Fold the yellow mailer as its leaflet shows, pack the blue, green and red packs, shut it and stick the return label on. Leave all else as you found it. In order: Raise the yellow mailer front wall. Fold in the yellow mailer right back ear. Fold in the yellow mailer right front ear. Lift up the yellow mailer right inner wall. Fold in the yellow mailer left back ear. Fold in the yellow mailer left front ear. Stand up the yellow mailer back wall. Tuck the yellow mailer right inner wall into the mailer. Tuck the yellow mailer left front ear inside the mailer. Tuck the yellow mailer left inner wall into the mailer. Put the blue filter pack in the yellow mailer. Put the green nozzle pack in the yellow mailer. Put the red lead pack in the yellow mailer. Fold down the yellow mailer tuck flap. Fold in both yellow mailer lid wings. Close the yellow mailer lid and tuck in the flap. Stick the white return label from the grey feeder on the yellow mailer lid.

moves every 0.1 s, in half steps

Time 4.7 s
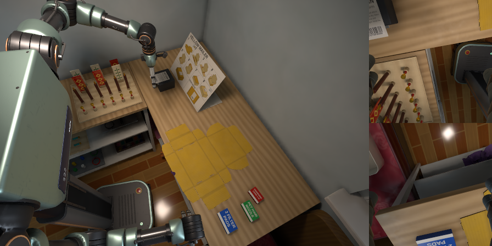C560 R515745256500600500480500598126t500425646i512574647m488574647e437677240 L465695433500600500520500402126t500575645i512426647m488426647e389613433

R499498498 L497496497
E490498
E465492
E431484
E402478
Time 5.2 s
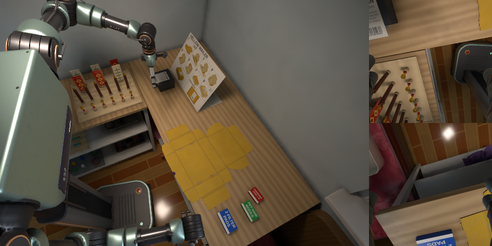C560 R515745256500600500480500598126t500425646i512574647m488574647e437677241 L465695433500600500520500402126t500575645i512426647m488426647e389613433

L497498497 E388475
E394476
E418481
hold
hold
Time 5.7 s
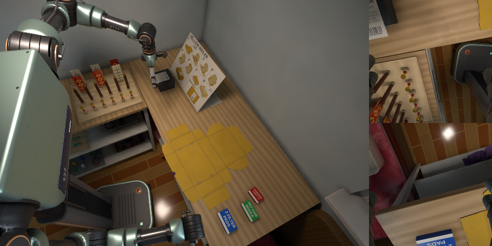C560 R515745256500600500480500598126t500425646i512574647m488574647e437677241 L465695433500600500520500402126t500575645i512426647m488426647e389614432

hold
hold
hold
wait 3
L497498493498500500500
L499502485495498497500
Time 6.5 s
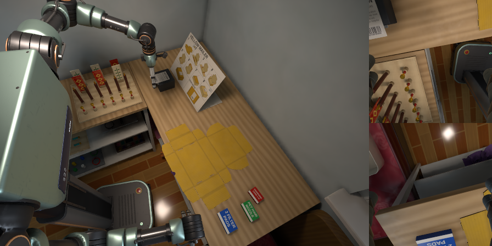C560 R515745256500600500480500598126t500425646i512574647m488574647e437677241 L465695432500600499520499402126t500575645i512426647m488426647e389614432

L503506474491498494500
L505508464485496493500
L509508455479494492500
L511510445475494491500
L515510436470492488500
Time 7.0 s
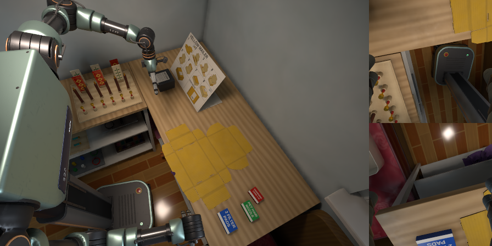C560 R515745256500600500480500598126t500425646i512574647m488574647e437677241 L468698422507598484523483404126t500575645i512426647m488426647e388617431

L519508428466488485500
L522504423463486482500
L527498418459482481500
L531492421457478481500
L535484421455476480500
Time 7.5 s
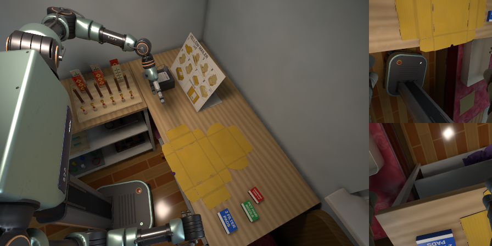C560 R515745256500600500480500598126t500425646i512574647m488574647e437677241 L476699401526584453531447421126t500575645i512426647m488426647e384625428

L540478427453472480500
L542472435451466480500
L544466448449460481500
L545464460448456483500
L546464477448452485500
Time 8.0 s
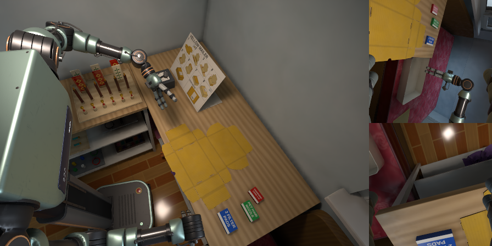C560 R515745256500600500480500598126t500425646i512574647m488574647e437677241 L490690385561546436538412473126t500575645i512426647m488426647e379635422

L542468493447448489500
L537476508446446493500
L530488521447444497500
L522502533446440503500
L512516541447440507500
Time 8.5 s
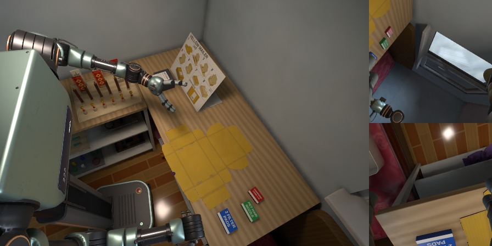C560 R515745256500600500480500598126t500425646i512574647m488574647e437677241 L499686391591518462533414538126t500575645i512426647m488426647e373646411

L501534545448442514500
L489552543445442519500
R498500498 L476566536444444525500
L464580523443446529500
L456588507444452531500
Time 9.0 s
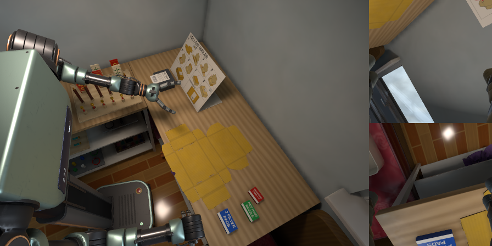C560 R515745256500600500480500598126t500425646i512574647m488574647e437677241 L496702401596528498517448584126t500575645i512426647m488426647e366655398

L445596490444456535500
L438596473444462535500
L434594454441468537500
L433588437441472537500
L437574421442476535500
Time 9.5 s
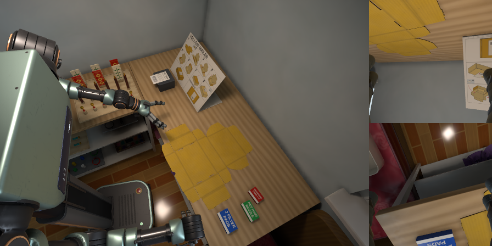C560 R515745256500600500480500598126t500425646i512574647m488574647e437677241 L479729393580560505492502600126t500575645i512426647m488426647e360660382

L437564409440480532500
L441550400443486529500
L446536395444490525500
L454522398446492521500
L460510400449494520500
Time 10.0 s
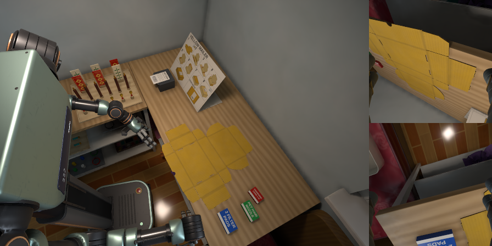C560 R515745256500600500480500598126t500425646i512574647m488574647e437677241 L464742366563575478473547584126t500575645i512426647m488426647e357662369

L467500405452496516500
L473492415457498511500
L478486422461500508500
L482482431464500507500
L486478440468500506500
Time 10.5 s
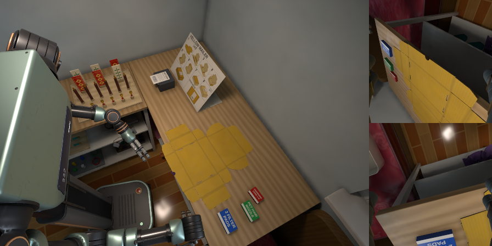C560 R515745256500600500480500598126t500425646i512574647m488574647e437677241 L456739340555566449463574557126t500575645i512426647m488426647e355662359

L488480450473500504500
L490482459477500503500
L492486470483500503500
L496488481489500502500
L498492489494500501500
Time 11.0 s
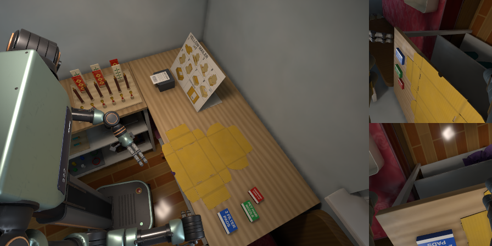C560 R515745256500600500480500598126t500425646i512574647m488574647e437677241 L454735331553559439461581544126t500575645i512426647m488426647e354662355

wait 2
L498498500
hold
R502496500500502498500t500504500i500496500m500496500 Lt500496500i500504500m500504500
R521488506501510494500t500512500i500488500m500488500 L497496493496500499500t500488500i500512500m500512500
R545476511500520490500 L496492489494500499500t500488500i500512500m500512500
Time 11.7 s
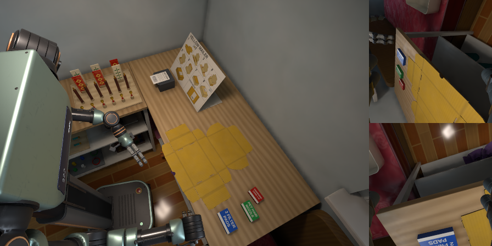C560 R517744257502600500483500599122t500430646i512569647m488569647e438677241 L454734330553558438461582542122t500570646i512431647m488431647e354662355

R566462518501532486500t500510499i500490499m500490499 L495490483492500500500t500490500i500511500m500511500
R585452524502542480500t500507499i500490499m500490499 L496486481490500500500t500493500i500511500m500511500
R588446527505544478500t500506500i500489500m500489500 L496486479488500499500t500494500i500511500m500511500
R586442526506544479500t500506500i500488500m500488500 L496484479488500499500t500494500i500511500m500511500
R583438525509542477500t500506500i500487500m500487500 L496484479488500500500t500494500i500511500m500511500
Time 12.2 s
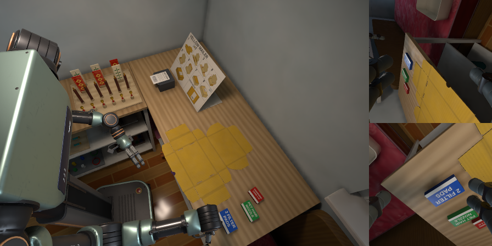C560 R539731263519598499520497598092t500443646i512552647m488552647e450674247 L453731325553551433461585534091t500557646i512449647m488449647e354662352

R581434525509542477500t500507500i500488500m500488500 L496482481488500500500t500493500i500511500m500511500
R581428525511542478500t500508500i500488500m500488500 L494482480488500500500t500492500i500511500m500511500
R578426527513540478500t500509500i500488500m500488500 L494482480486500499500t500491500i500512500m500512500
R572426525515540479500t500509500i500488500m500488500 L496484481488500500500t500491500i500512500m500512500
R568426525517538479500t500509500i500495500m500495500 L496484481488500500500t500491500i500512500m500512500
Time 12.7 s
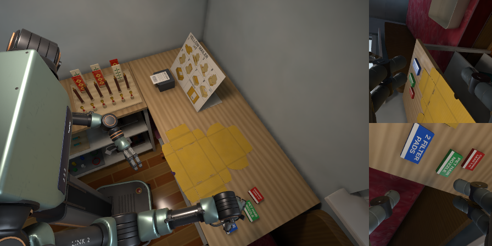C560 R562713270538593498553480582062t500454646i512534647m488534647e462668253 L452726320554543427461589524064t500546646i512465647m488465647e353661350

R555436520514530482500t500509500i500495500m500495500 L495484485490502500500t500492500i500512500m500512500
R538450514511522486500t500512500i500496500m500496500 L496488489494502499500t500489500i500506500m500506500
R519472506506512491500t500508500i500499500m500499500 L497494493496500499500t500488500i500506500m500506500
R504490501t500506499i500494499m500494499 Lt500488500
Rt500503500i500499500m500499500 L498498500t500497499i500503499m500503499
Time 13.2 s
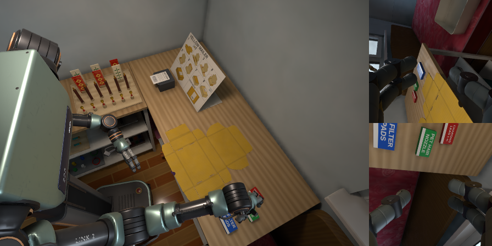C560 R571702273547588498564467569044t500467645i512529647m488529647e467664256 L452724317553539425461590519037t500530646i512476647m488476647e353661348

Rt500505499i500496499m500496499 Lt500490497i500509498m500509498
Rt500513497i500492498m500492498 Lt500497499i500502499m500502499
Rt500502500i500499500m500499500 Lt500490498i500506499m500506499
Ri500503501m500503501 Lt500499501i500497501m500497501
R496496499 L496498499t500498500i500501500m500501500
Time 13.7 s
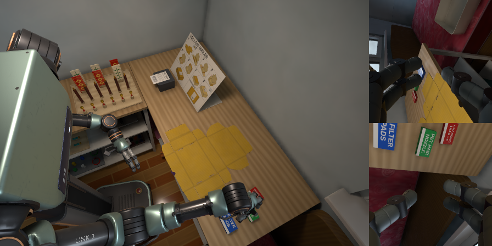C560 R571702273547588498564467570031t500475644i512523645m488523645e467664256 L452724317553539425461590519023t500522644i512482646m488482646e353661348

Lt500502501i500496501m500496501
Lt500501501
hold
hold
B504500505
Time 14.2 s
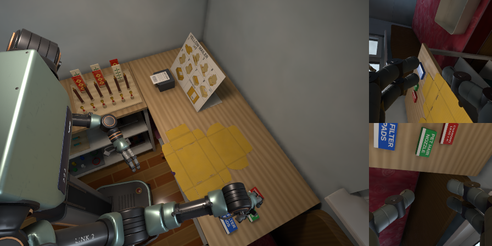C560 R571702273547588499564467570039t500472645i512527647m488527647e467664256 L452724317553539425461590519027t500523646i512479647m488479647e353661348

B514500519
B528501536
B539502550
B543503556
B541502553
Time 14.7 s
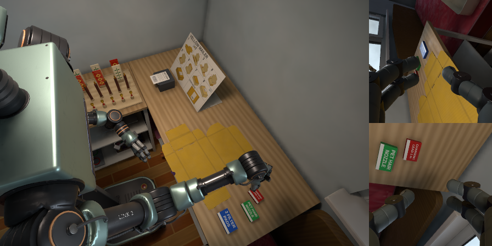C560 R587702302547588505553467578039t500472645i512528647m488528647e487664270 L463724329564539433459590514027t500523646i512478647m488478647e361661346

B532501542
B520501527
hold
hold
hold
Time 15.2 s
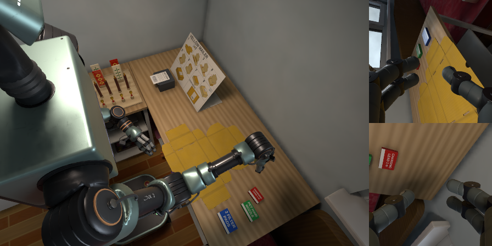C560 R594702320546588509547467582039t500472645i512528647m488528647e496665280 L468724337569539439458590510027t500523646i512478647m488478647e365660345

hold
hold
hold
hold
hold
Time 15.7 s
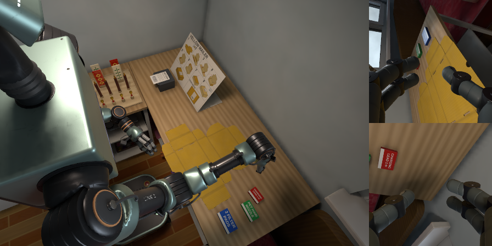C560 R595702321546588509547468582039t500472645i512528647m488528647e497664280 L469724337569539439458590510027t500523646i512478647m488478647e365661345

hold
hold
R498500499 L500500500
R502508501e502508501 L502508501e502510501
R502518501e502520501 L502520501e500522500
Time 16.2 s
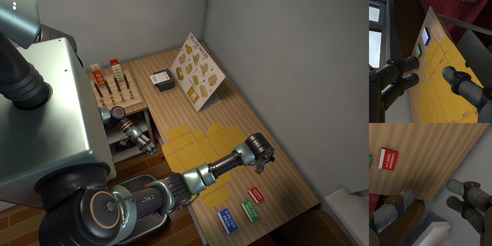C560 R594703320546588509547467582039t500472645i512528647m488528647e497665280 L469725337569539439458590510027t500523646i512478647m488478647e365662345

R498528499e500532500 L498530499e500532500
R497536497e500538500 L496538498e500538500
R496546498e500542500 L496546498e502542501
R498552499e501542498 L498552499e506546501
R498544499e500540500 L498544499e504542500
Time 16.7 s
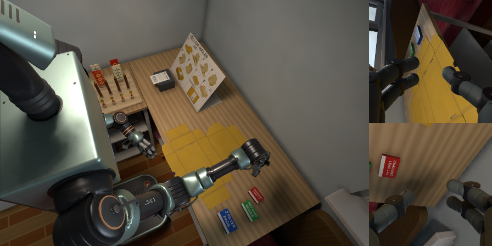C560 R594714320546588509547467582039t500472645i512528647m488528647e497675280 L468736337569539439458590510027t500523646i512478647m488478647e366672345

R499538497e500540500 L498538499e500540500
R498536499e502540501 L498536499e500540500
R498538499e502540501 L498540499e500542500
R498536499e502540501 L498538499e500540500
R498538499e500542500 L498540499e500542500
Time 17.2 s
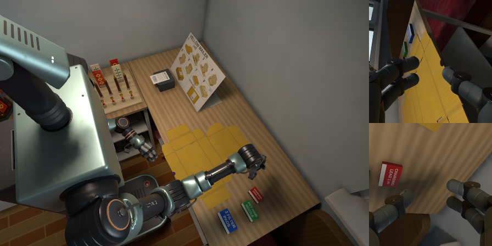C560 R594726320546588509547467582039t500472645i512528647m488528647e497686280 L468748337569539439458590510027t500523646i512478647m488478647e366683345

R498540499e500540500 L499540497e500542500
R498540499e500540500 L499540497e500542500
R498538499e500540500 L498538499e500540500
R498538499e502540501 L498540499e500542500
R498538499e502540501 L498540499e500542500
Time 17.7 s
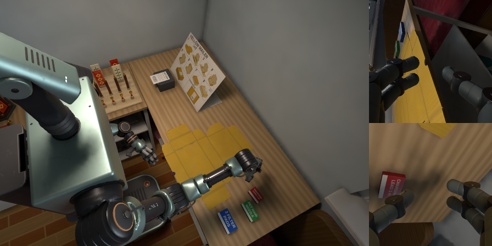C560 R594738320546588509547467582039t500472645i512528647m488528647e497697280 L468760337569539439458590510027t500523646i512478647m488478647e366694345

R498536499e502540501 L498536499e500540500
R498538499e500540500 L498538499e500540500
R498538499e500540500 L498538499e500540500
R498538499e500542500 L500540500e500542500
R498538499e502542501 L500540500e500542500
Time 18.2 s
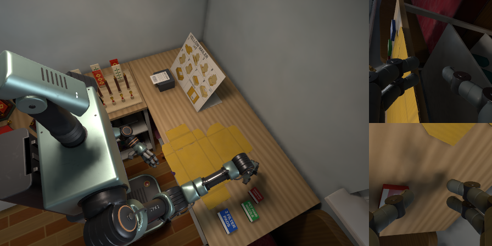C560 R594749320546588509547467582039t500472645i512528647m488528647e497708280 L468771337569539439458590510027t500523646i512478647m488478647e366705345

R499534497e502540501 L498536499e498540499
R499526497e502538501 L498526499e496536498
R498516499e502526501 L498516499e496526498
hold
hold
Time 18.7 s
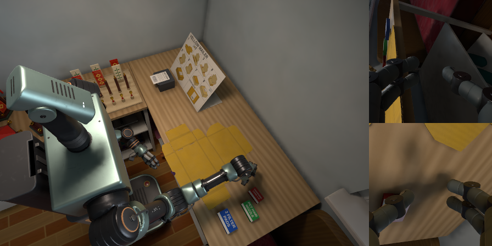C560 R594754320546588509547467582039t500472645i512528647m488528647e497716280 L468776337569539439458590510027t500523646i512478647m488478647e365713345

hold
hold
R490510513502500510500 L504498500501498498500
R478520529504498520500 L510496502502498496500
R462528544505498531500 L514492504503496493500
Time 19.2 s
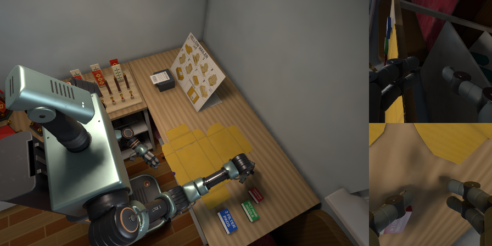C560 R591757324537592511549470582039t500472645i512528647m488528647e499715282 L470775337570538440460591510027t500523646i512478647m488478647e366713345

R450532552507498538500 L517490506504494491500
R444526555507496543500 L519490507506494492500
R438518553507496543500 L519490507506494492500
R434510551505496542500 L519488507506494492500
R433504544503496541500 L519490507503494493500
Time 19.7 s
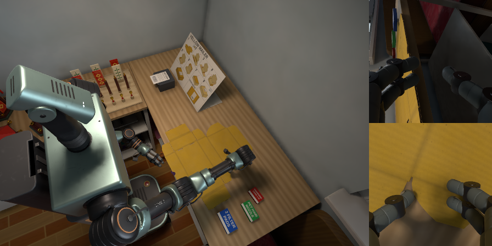C560 R574763339499599517555487582039t500472645i512528647m488528647e505706288 L476772339576535446466593513027t500523646i512478647m488478647e367714342

R442498535501496536500 L515490505503496493500
R456496524501496527500 L510494502503496495500
R474496512502498514500 L505496503
L500498500
hold
hold
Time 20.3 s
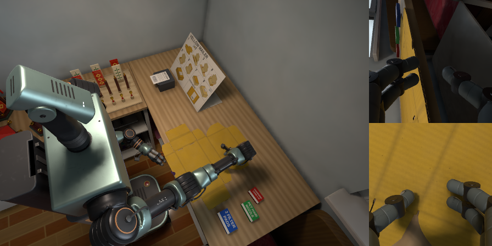C560 R566763344483597517555495583039t500472645i512528647m488528647e509701292 L478771340579533448469594513027t500523646i512478647m488478647e368714341

hold
hold
R501498498
hold
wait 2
R503510495498500499500
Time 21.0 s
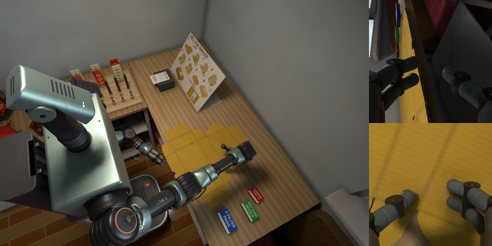C560 R567763344483597517555495583039t500472645i512528647m488528647e509701292 L478771340579533448469594513027t500523646i512478647m488478647e368714341

R513530486496500498500
R515534483497500497500
R508524488
R502526490t500499501
Rm500501501
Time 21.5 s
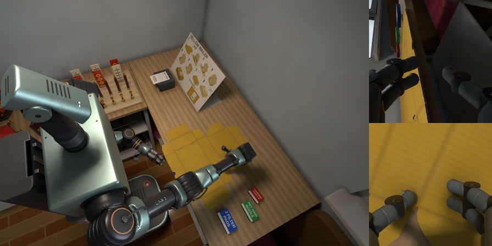C560 R568766343485597516555495583038t500472644i512528647m488527646e512699291 L477771340579533448469594513027t500523646i512478647m488478647e368714342

Rm500501501
Rt500498502
Rt500498502
Rm500502501
Rt500497502
Rm500502502 L511496505505504504500
L524488515511512509500
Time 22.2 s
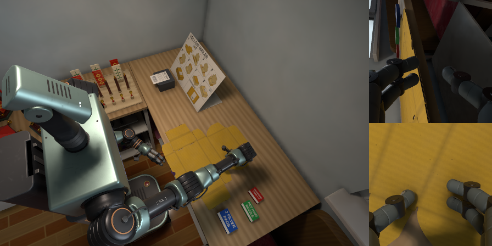C560 R568766343484598516555495583038t500472645i512528647m488527646e512699292 L477771340578534447468594514027t500523646i512478647m488478647e369714342

R502526490500500500500t500496502 L534488522511514509500
L536494521
R502528490t500496502m500503501 L538498518502502501500
L538500518
R502526490t500496502 L529502513t500495500i500505500m500505500
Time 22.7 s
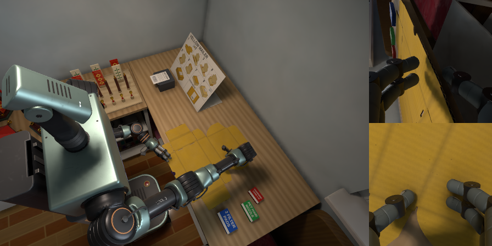C560 R569766343484598516555495583038t500472645i512528647m488527646e512699292 L485769345573540445466592521027t500523646i512478647m488478647e376720348

Rm500504501 L517500506
Rt500495502 Lt500495500i500505500m500505500
Lt500495500i500505500m500505500
Lt500495500i500505500m500505500
Rm500505502 Lt500495500i500505500m500505500
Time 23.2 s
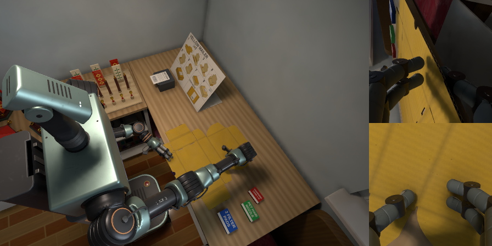C560 R569766343484598515555496583038t500472646i512528647m488527646e512698292 L488769347573540445466592521015t500516646i512484647m488484647e377721348

Lt500495500i500505500m500505500
Lt500495500i500505500m500505500
Rt500494501 Lt500495500i500505500m500505500
Rm500506501 Lt500500499i500505500m500505500
L506478501490494507500t500498499i500501499m500501499
